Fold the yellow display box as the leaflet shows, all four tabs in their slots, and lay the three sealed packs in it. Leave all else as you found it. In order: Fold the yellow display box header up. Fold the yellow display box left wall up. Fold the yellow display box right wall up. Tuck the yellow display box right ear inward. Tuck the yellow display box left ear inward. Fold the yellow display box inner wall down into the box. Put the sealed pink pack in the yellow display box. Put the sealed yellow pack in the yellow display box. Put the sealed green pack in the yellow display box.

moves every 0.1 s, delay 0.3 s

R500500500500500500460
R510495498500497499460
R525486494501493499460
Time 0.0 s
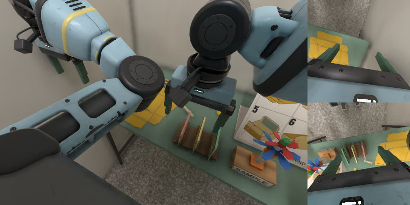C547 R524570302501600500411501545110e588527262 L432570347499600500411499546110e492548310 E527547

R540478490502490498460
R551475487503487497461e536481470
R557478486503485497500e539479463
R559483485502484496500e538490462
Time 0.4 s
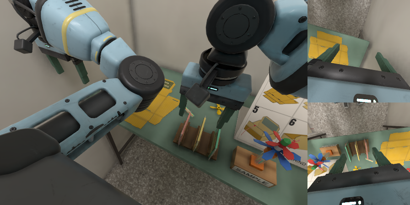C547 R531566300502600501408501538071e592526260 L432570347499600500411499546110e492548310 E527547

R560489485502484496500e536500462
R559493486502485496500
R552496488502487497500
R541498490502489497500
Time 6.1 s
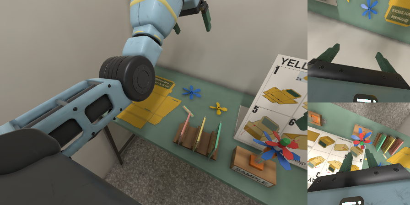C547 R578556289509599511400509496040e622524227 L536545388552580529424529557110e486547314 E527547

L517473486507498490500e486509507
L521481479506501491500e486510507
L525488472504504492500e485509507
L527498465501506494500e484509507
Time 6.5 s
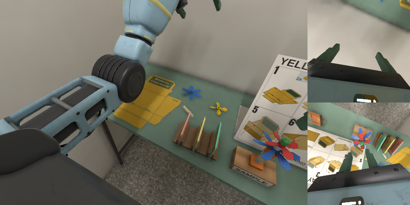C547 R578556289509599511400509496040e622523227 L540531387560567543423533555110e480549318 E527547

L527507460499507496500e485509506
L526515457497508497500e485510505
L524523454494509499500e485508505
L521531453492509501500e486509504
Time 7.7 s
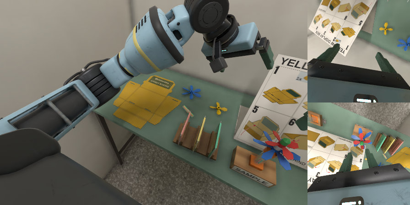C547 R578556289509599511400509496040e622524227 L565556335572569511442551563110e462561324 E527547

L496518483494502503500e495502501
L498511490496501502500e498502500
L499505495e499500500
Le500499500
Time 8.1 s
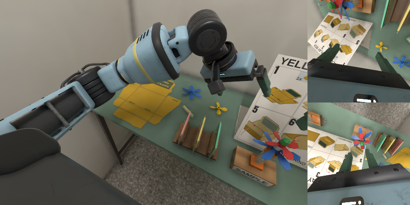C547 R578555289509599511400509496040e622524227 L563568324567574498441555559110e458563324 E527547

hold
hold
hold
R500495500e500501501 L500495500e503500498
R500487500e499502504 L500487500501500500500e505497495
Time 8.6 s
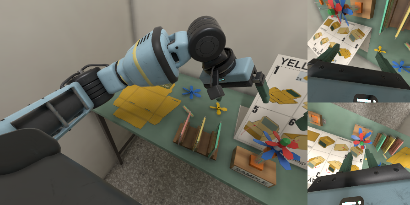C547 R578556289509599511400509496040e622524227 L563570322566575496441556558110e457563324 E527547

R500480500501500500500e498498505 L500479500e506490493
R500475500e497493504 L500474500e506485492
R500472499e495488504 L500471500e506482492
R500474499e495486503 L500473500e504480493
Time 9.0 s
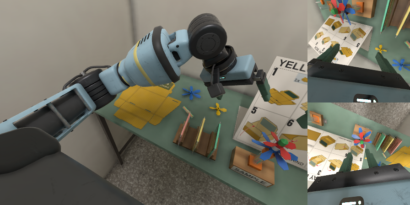C547 R579554290509599511400509496040e623527229 L563569323566575497441555559110e459566324 E527547

R500477500e496485501 L500477500501500500500e502481493
R500479500501500499500e496485500 L500479500e501481493
R499481500e496485499 L500480500e500481492
R499480499500500500500e495484498 L500479500e501480491
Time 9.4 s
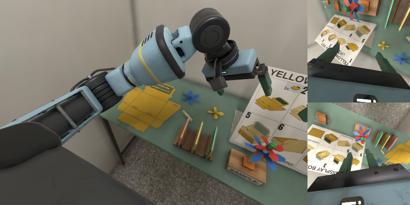C547 R581553293509599512400509496040e623533234 L565567326566575497441555559110e463568324 E527547

R500480500e494484498 L500480500e500480490
R501482500e493487498 L500483500e500482488
R501487501499500500500e492489497 L500488500499500500500e500484486
Re493493496 Le500489486
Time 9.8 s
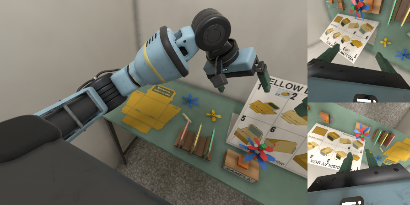C547 R583554297509599513401510496040e623536238 L567568331566575497441555560110e466570326 E527547

R500503501499500501500 L500503501499500501500
hold
hold
hold
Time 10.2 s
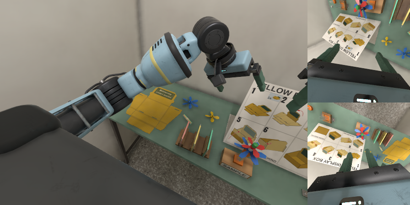C547 R586560304509599512401509496040e623542243 L570574337566575496441555559110e469573327 E527546

L500497499
hold
Re502487496
Re504476491
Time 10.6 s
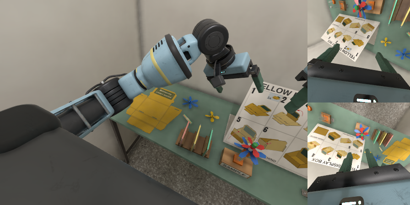C547 R586561304508599511400509496040e623542243 L570575337566575496440555559110e469574326 E527547

Re504472489 L500499500
R500499500e502473490
Re501473490
Re500474490
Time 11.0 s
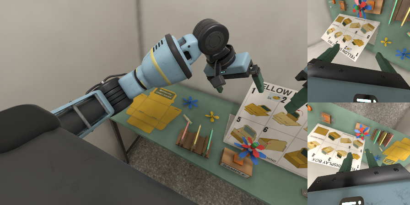C547 R586561304508599511400509496040e624537241 L570575337566575496441555559110e469573326 E527547

R500499500500499500500e498475492
R500498500e496473492
Re495475493
Re494474492
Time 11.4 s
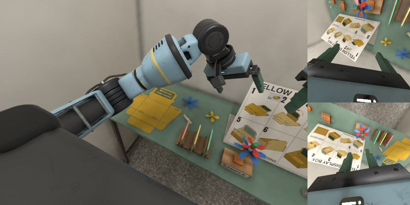C547 R586561304508599511400509496040e624526237 L570575337566575496440555559110e469573326 E527547

Re493475493
Re492476494
Le501502498
Re497492497
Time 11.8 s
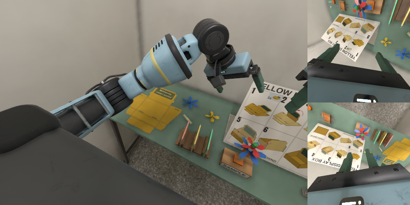C547 R586561304508599511400509496040e621512232 L570575337566575496440555559110e469573326 E527547

hold
hold
hold
hold
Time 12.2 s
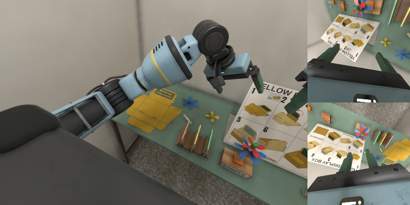C547 R586561304508599511400508496040e620508231 L570575337566575496440555558110e470574325 E527547

B502499505
B505498514
B509496526
B513495537
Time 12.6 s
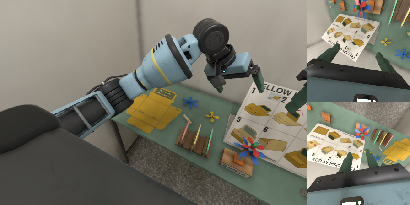C547 R586561304508599511400508496040e620507231 L570575337566575496441555559110e470574325 E527547

B517493546
B520492555
B523492563
B525491569
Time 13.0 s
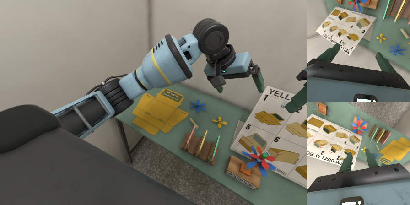C547 R586561304508599511400508496040e619507229 L570575337566575496440555559110e471574325 E527546

R500500501 B527490573
B528490576
B529490579
B529490579
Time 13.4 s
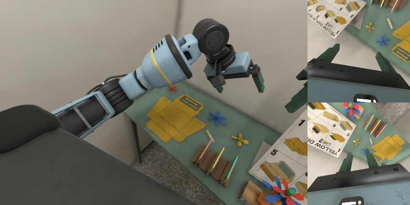C547 R586561304508599511400508496040e619507227 L570575337566575496441555559110e472574325 E527547

B528490577
B526491573
B525491568
B523492562
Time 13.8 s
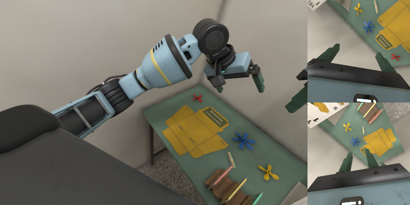C547 R586561304508599511400508496040e620507231 L570575337566575496441555559110e470574325 E527547

B520492555
B516493546
B513495537
B509497526
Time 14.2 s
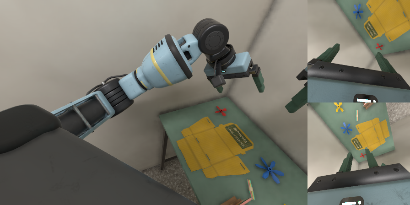C547 R586561304508599511400508496040e619507228 L570575337566575496441555559110e471574325 E527547

B505498515
hold
hold
hold
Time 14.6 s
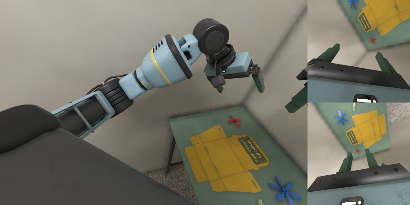C547 R586561304508599511400508496040e620507230 L570575337566575496441555559110e470574325 E527547

hold
hold
hold
hold
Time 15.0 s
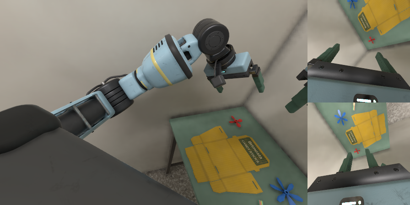C547 R586560304508599511400509496040e620507231 L570575337566575496441555559110e470574326 E527547

hold
E487501
E460503
E425505
E395507
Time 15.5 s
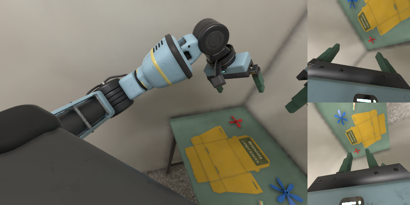C547 R586561304508599511400509496040e620507231 L570575337566575496440555559110e470574325 E527547

E376508
E372508
E385507
E414505
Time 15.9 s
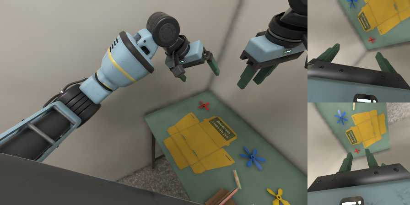C548 R558560327504599513407509464040e613507269 L533574354564575517425555537110e441573311 E509548

hold
hold
hold
hold
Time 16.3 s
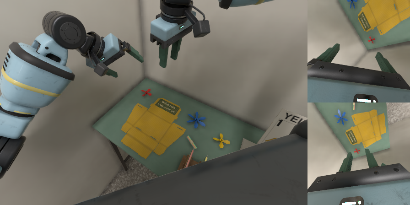C550 R508560343498599514433508426040e584506316 L473574355549575544416555499110e411573275 E482549

hold
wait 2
R503516510500499500500 L503512497500505502460
R507532520501498500500 L507526493500510503460
R511546528501497500500 L510539491500514505460
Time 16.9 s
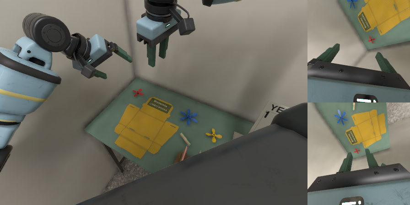C550 R503559343497599513437508423040e580506320 L468574354547575546417555495110e409573271 E479550

R512551533502496500500e505526509 L511543489500516506460
R513554534502496500500e503525508 L512547487500518507460
R512554533502496500500e500526508 L512547487500519507460
R512554534502496500500e498528508 L512547487500519506460
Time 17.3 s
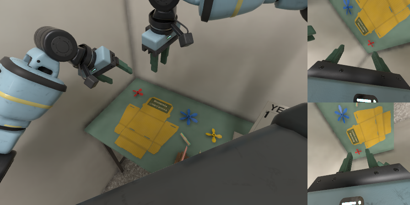C550 R505571351497599514439509422040e581513323 L470583351549577540414551506077e410577270 E479550

R513555534502496500500e496530508 L512548487500519506466
R513554534502495500500e494530507 L511548487500518507500
R512554534502495500500e491531506 L511546487500517507500
R511552533502496500500e488532506 L509542489500515505500
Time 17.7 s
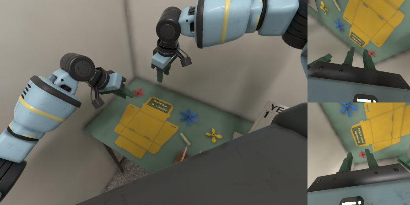C550 R510595366496599516444511418040e581525327 L476604346550583526414542530020e412583268 E479550

R511551530502497500500e486532505 L507537492500511504500
R508545522501498500500 L504530496500506502500
R504534513501498500500 L502520499501503501500
R501523506 L500514498
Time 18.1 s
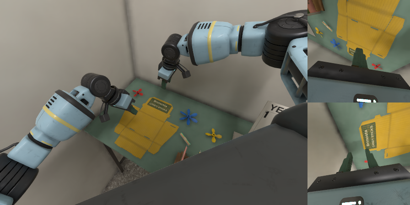C550 R515618381495598518449513415040e577539329 L480624341547587514421534551000e417588267 E479550

R500512502 L500506499
hold
R500501500
hold
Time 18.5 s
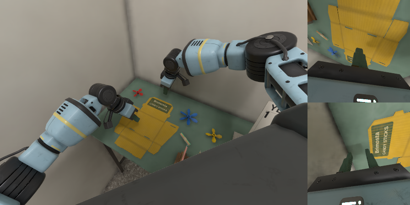C550 R518634387495598518452513414040e573549330 L481634339546588511424532556000e419591265 E479550

hold
R500509501 L499510502
R500517502 L498519504
R500520502 L498523503
R499517502 L499520503
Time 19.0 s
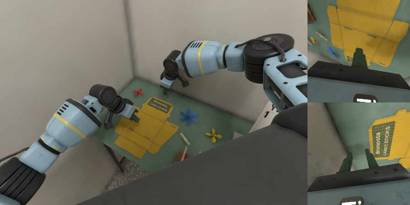C550 R518635388495598519451514414040e572550330 L481635339546588511424532556000e419591265 E479550

R500516501 L500518501
R500513500 L500514501
R500507500 L499508500
hold
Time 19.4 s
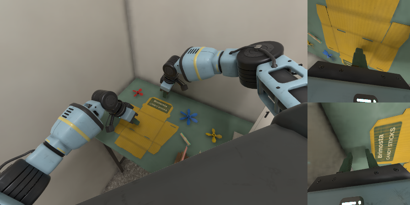C550 R518642388495598518451514414040e570555330 L481643341546588511424532556000e422593265 E479550

hold
R498501497e499496501 L500504500
R497501494
R495501493500499500500
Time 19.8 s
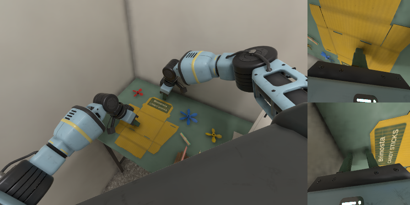C550 R518646389494598519451514414040e569557330 L481647341546588512424532557000e423594265 E479550

R496501494
R497498496
R497493496
R497487496
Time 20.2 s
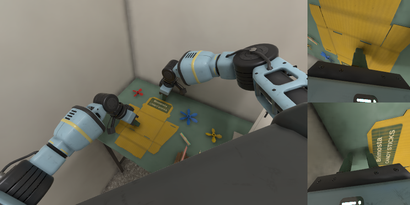C550 R517646387495598519452514414039e569556330 L481647341546588512424532557000e423594265 E479550

R496483496 L500504501500500500500
R495480494
R493476492
R491474489e506480501
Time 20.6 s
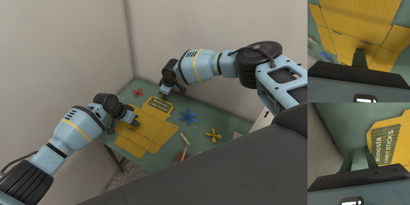C550 R517643386495598520452515414039e570554330 L480647341546588511424532556000e423594265 E479550

R489472485498500502500
R486474481493500504500
R484478476488500507500
R483483469485500510500
